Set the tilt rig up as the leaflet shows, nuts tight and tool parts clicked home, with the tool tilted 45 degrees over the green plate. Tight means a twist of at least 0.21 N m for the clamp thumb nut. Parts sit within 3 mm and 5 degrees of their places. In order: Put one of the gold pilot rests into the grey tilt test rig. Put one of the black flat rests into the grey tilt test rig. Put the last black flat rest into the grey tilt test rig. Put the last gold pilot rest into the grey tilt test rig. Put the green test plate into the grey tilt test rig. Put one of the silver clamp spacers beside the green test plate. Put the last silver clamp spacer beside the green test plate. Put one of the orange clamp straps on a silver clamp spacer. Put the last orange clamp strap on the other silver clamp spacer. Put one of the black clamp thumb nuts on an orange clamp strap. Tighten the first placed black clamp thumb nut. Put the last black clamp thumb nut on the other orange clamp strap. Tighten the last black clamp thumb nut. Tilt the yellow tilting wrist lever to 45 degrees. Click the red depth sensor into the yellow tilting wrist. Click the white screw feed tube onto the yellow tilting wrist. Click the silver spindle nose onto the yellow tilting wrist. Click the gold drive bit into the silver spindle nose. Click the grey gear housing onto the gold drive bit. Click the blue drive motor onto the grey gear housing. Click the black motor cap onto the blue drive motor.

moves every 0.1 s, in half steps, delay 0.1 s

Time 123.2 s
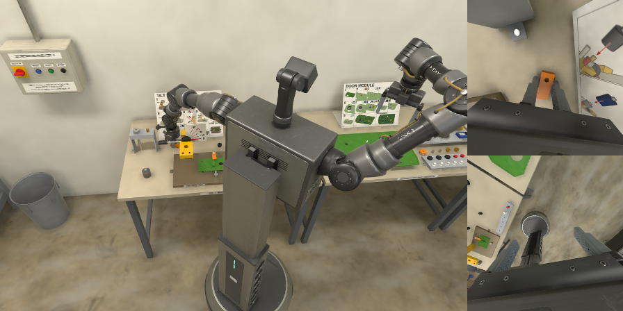C545 R653675481500600500578500438110e655611417 L409835602500600500533500594023e435716566

hold
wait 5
L506484501
L513468500499498496500
L533454499494490487500
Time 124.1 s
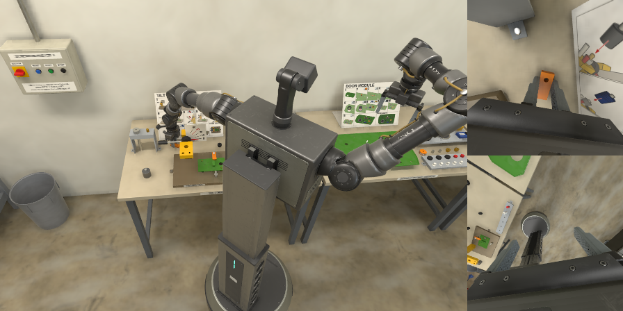C545 R653675481500600500578500438110e655611417 L410832602501600500532500595023e433712566

L558446499488482476500
L580436499483474470500
L591430498478470467500
L597426495475468466500
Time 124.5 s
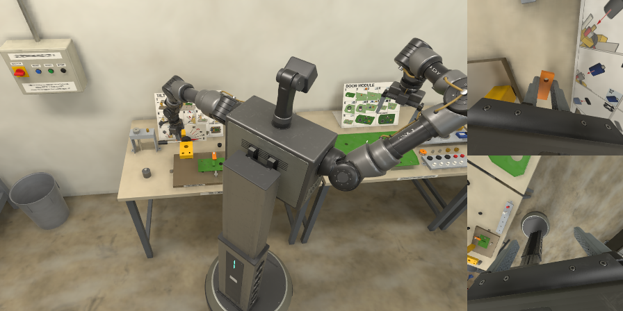C545 R653675480500600500578500438110e655611417 L425819601521597491517506598023e430703566

L598424497473466468500
L599422494473464470500
L595424490470464476500
L594424485465462482500
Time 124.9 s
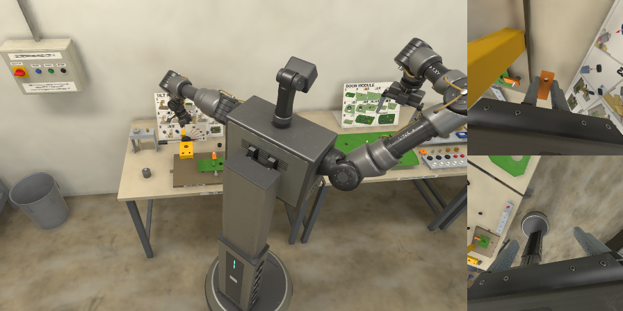C545 R653675481500600500578500438110e655611417 L442806600541590483497520598023e428697566

L595428484461460488500
L596440478459458500500
L592454474459458513500
L581474470464462529500
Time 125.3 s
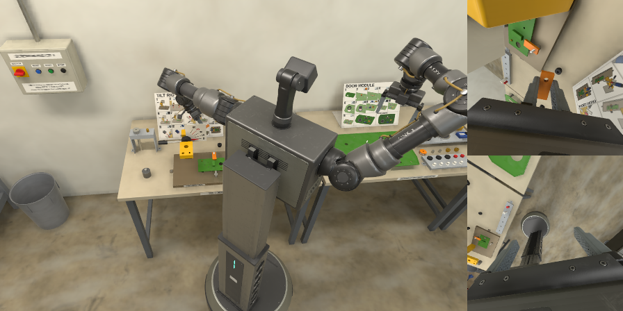C545 R653675481500600500578500438110e655611417 L464791596550582472467548581023e426692565

L567494471472464541500
L558512476485466548500
L549526483499468552500
L551534487513466551500
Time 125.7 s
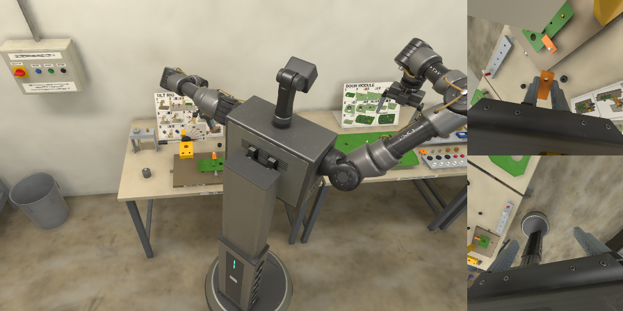C545 R653675480500600500578500438110e655611417 L476793591528592472434540563023e429693568

L551538484524464545500e527512524
L559540467531458534500e529516523
L560538451532454520500e525520518
L548536427525454508500
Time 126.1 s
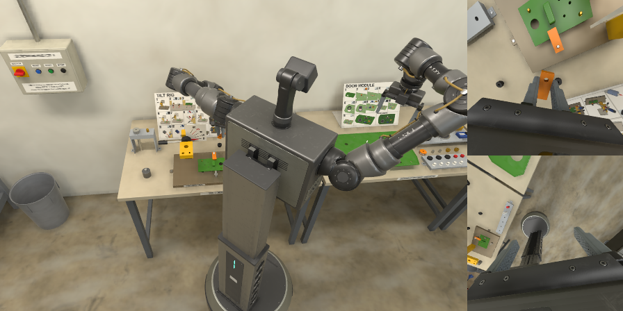C545 R654675481500600500578500438110e655611417 L488802585508600496411509545023e435697572

L532530409517454499500
L510526396509456498500
L492524390502460499500
L477520390496464501500
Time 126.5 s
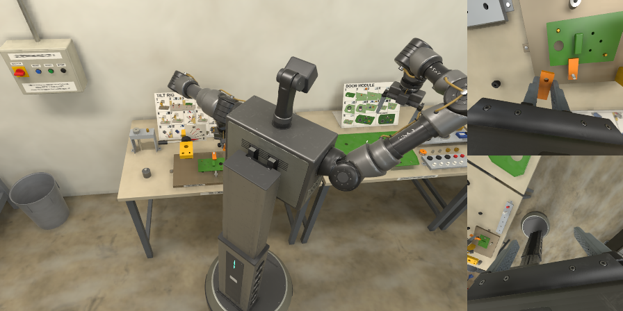C545 R653675480500600500578500438110e655611417 L492808564507600507401506516023e436702572

L466516396494466502500
L457514403491470505500
L453514414491476508500
L458516433492484506500
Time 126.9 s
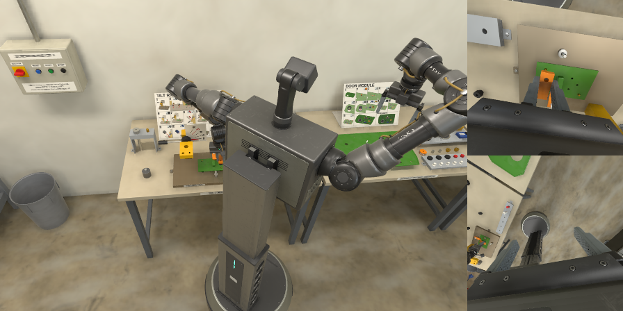C545 R654675480500600500578500438110e655611417 L483811544503600503400503493023e433706569

L468518454494490505500
L481520474495494504500
L494518489
L500512500
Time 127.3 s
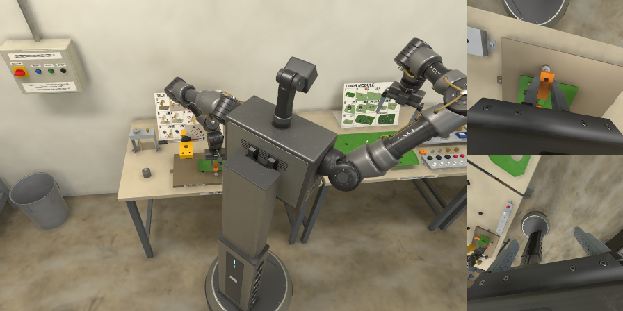C545 R653675480500600500578500438110e655611417 L479814537500600500401500488023e433707568

hold
hold
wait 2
L501502502
L501506502
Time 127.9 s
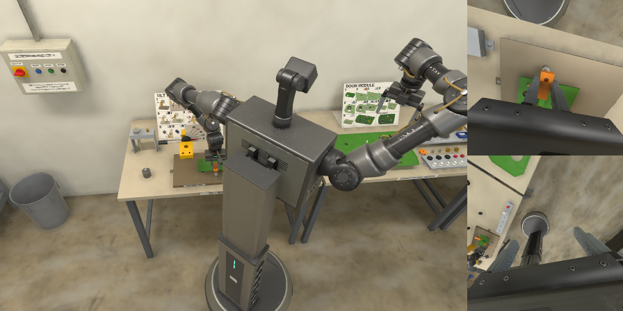C545 R653675480500600500578500438110e655611417 L479816538500600500401500488023e433708568

L500510500
L500510500
L500510500
L500510500
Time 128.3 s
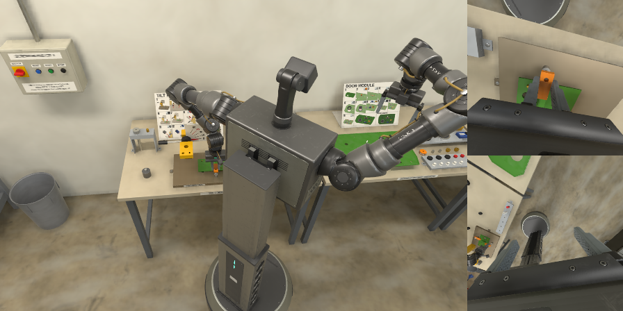C545 R653675480500600500578500438110e655611417 L479818538500600500401500488023e434710568

L499510498
L500510500
L500510500
L502510499
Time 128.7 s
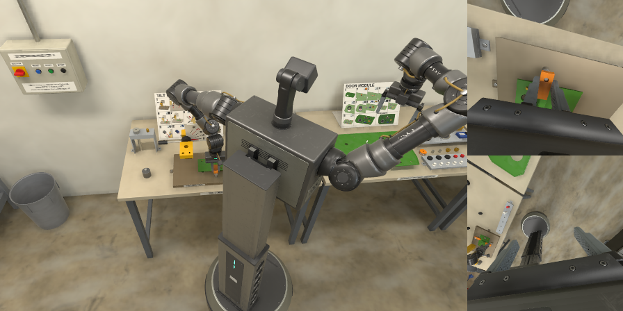C545 R653675480500600500578500438110e655611417 L479820538500600499401500488023e434711568

L500510500
L500510500
L500510500
L500510500e511504507
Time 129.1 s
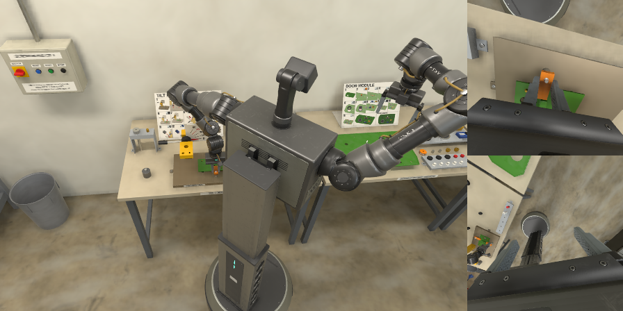C545 R653675480500600500578500438110e655611417 L479823538500600500401500488023e435713568

L500510500e512506505
L500510500e507506502
L500508500e503508497
hold
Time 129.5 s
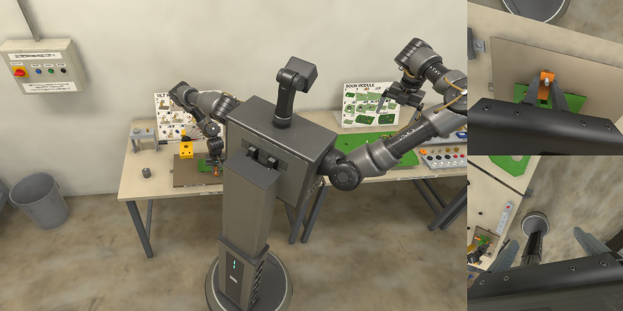C545 R654675481500600500578500438110e655611417 L479825538500600500401500488023e437714569

hold
hold
L500500500500500500514
L500500500500500500510
hold
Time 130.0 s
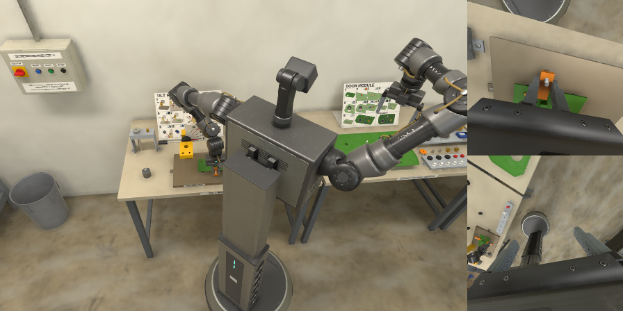C545 R654675480500600500578500438110e655611417 L479825538500600500401500488026e437714569

hold
hold
hold
L500496500
L500482500
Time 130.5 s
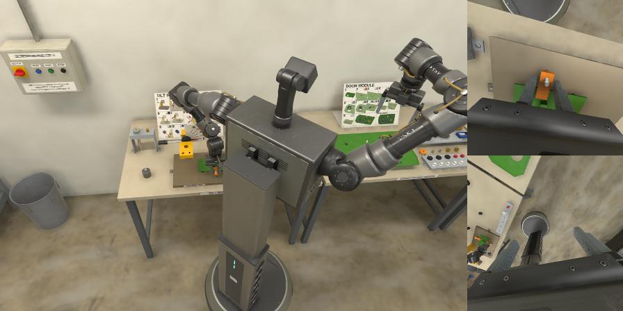C545 R654675480500600500578500438110e655611417 L479825538500600500401500488033e437714569

L505468503
L524462519497500500500
L547464539494500499511
L567470559490500500500
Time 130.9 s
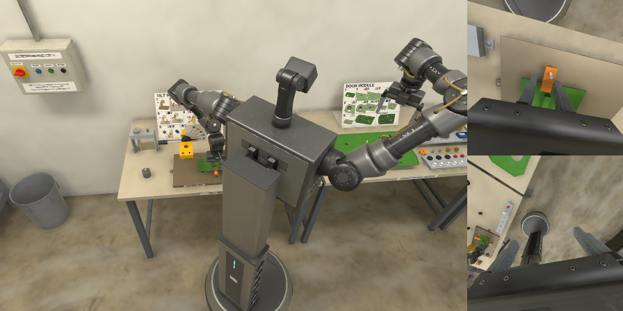C545 R653675480500600500578500438110e655611417 L484817541501600498401501488034e438710571

L581480571487500500500
L586488574486500499500
L586492574486500499500e573502541
L588496575484500500500
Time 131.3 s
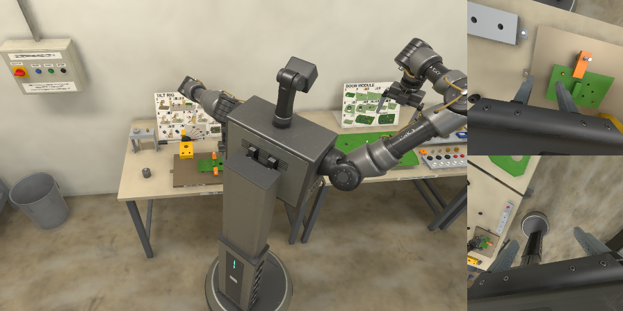C545 R654675481500600500578500438110e655611417 L501814556502599488401500488044e450711579

L589498577484500500500
L589502574483500498500
L589504574485500497500
L589508574486500499500
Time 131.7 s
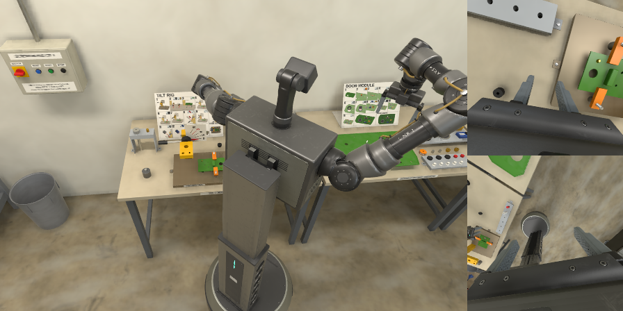C545 R654675480500600500578500438110e655611417 L519815572503597477401500488044e467713586

L586512574487500497500
L583518569489500499500
L572522563492500499500e604514508
L554530547494500499500e590518499
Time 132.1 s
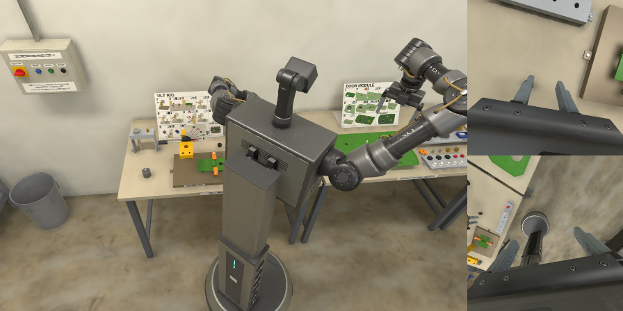C545 R654675481500600500578500438110e655611417 L536818586504595468401500488044e489716588

L534534532497500500500e566520492
L515532516
L502522506
L498514501
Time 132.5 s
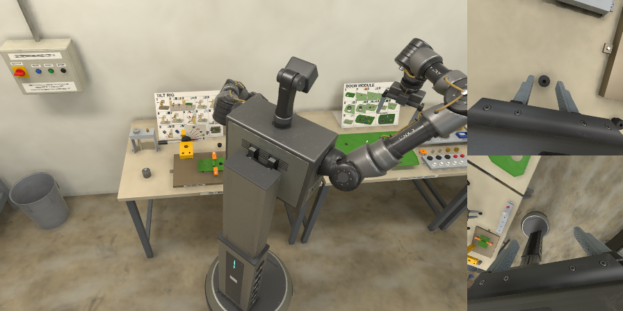C545 R654675481500600500578500438110e655611417 L541824591504594466401500488044e499720587

hold
hold
hold
hold
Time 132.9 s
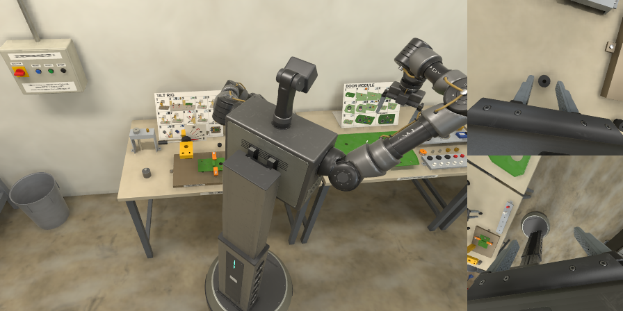C545 R654675480500600500578500438110e655611417 L541825591504594466401500488044e499721587

hold
hold
L499506498
L499514498
L502526499499498498500
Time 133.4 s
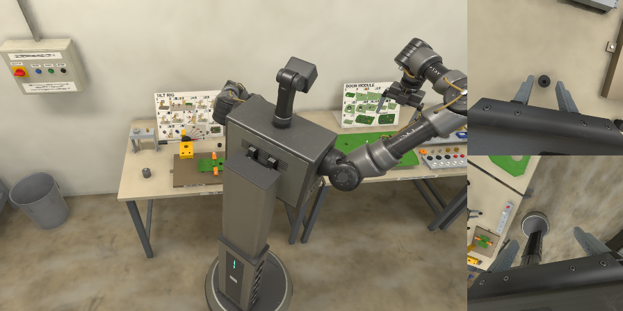C545 R653675480500600500578500438110e655611417 L541826591504594466401500488044e499721587

L503532500
L500528500
L499518498
L500510500
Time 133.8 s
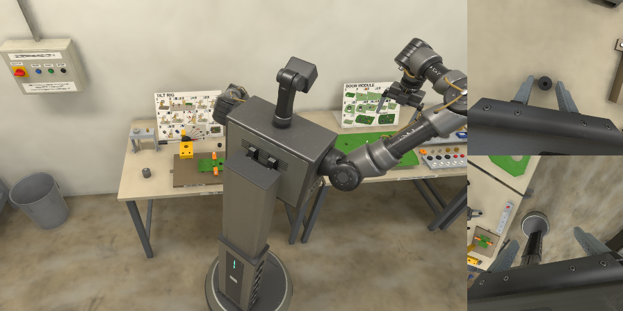C545 R654675481500600500578500438110e655611417 L541832591505594466401500487044e502725585

hold
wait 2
L500500500500500500474
hold
hold
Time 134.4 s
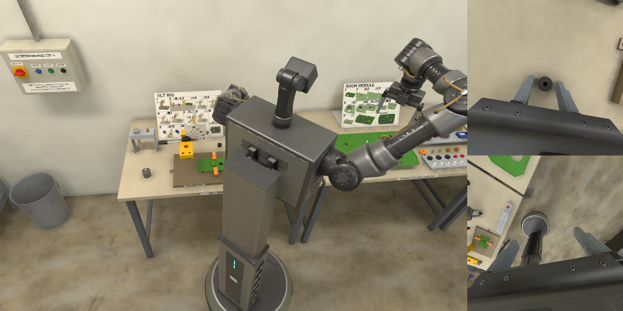C545 R654675480500600500578500438110e655611417 L541833590505594466401500488041e503726584

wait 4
L500500500
hold
hold
L499484498
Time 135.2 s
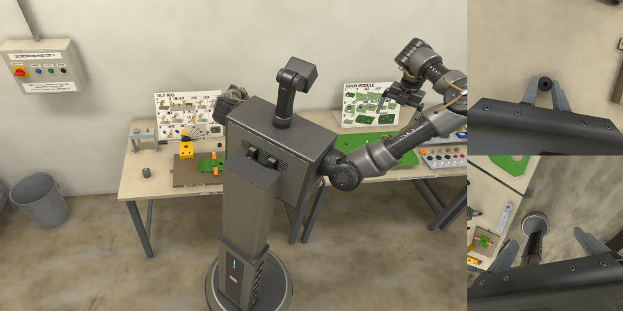C545 R654675480500600500578500438110e655611417 L541833590505594466401500488026e503726584

L493466498500504500500
L471452493500510500500
L445450486500516500500
L421450479502526499500
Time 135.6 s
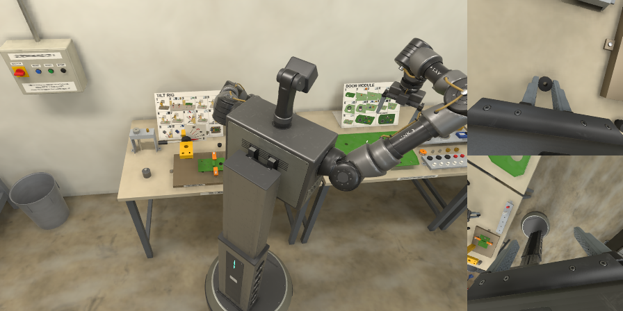C545 R654675481500600500578500438110e655611417 L535824589502594466400500494026e493719587

L404450475503532500500
L393456471503538500500
L391460471500540500500
L389466472498542501500
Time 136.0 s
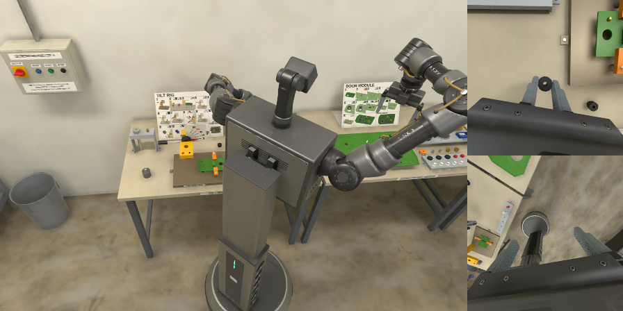C545 R653675480500600500578500438110e655611417 L514815584494595469402501520026e474710588

L390468474498542501500e427460490
L391474471498540501500
L389478472497538503500
L391486471497534503500
